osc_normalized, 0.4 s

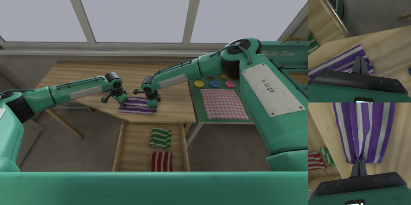R 581 -2 760, 1 -11 -99, 100 0 1, 2. L 597 204 763, 0 -1 -100, 69 73 -1, 2. Base. Head 0 52. Camera 131 1 1394, 61 0 -79, 0 -100 0

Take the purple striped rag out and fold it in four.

[-0.032, 0.003, 0.000, 0.000, 0.000, 0.000, 0.90, -0.027, 0.005, 0.000, 0.012, 0.000, -0.014, 0.96, 0.000, 0.000, 0.000, 0.000, 0.000]
